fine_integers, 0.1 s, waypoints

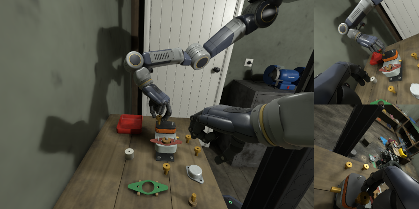R 487 -46 135, 1 0 -100, -92 39 -1, 25, tips 16 27 124, 24 67 125, 6 68 125, -10 43 55, -22 42 51. L 398 247 221, 16 -27 -95, -47 82 -31, 55, tips 15 -12 124, 24 -82 125, 6 -82 126, -10 -40 66, -21 -39 60. Base. Camera 534 518 430, -6 -92 -39, -100 4 6
48728,-4605,13497,-17293,26151,-78,2550,1595,2703,12374,2368,6732,12530,633,6774,12520,-1007,4335,5547,-2191,4218,5058,39787,24650,22139,-7800,29208,-4696,5485,1466,-1182,12423,2401,-8151,12520,643,-8183,12556,-962,-4007,6586,-2098,-3880,5972,0,0,0

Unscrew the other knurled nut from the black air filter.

48588,-4645,13523,-17315,26162,-100,2529,1573,2678,12374,2375,6680,12518,630,6795,12518,-1021,4364,5531,-2150,4218,5052,39758,24633,22181,-7801,29208,-4700,5524,1481,-1089,12429,2400,-8170,12521,640,-8195,12555,-967,-4087,6585,-2072,-3885,5979,7,27,-7
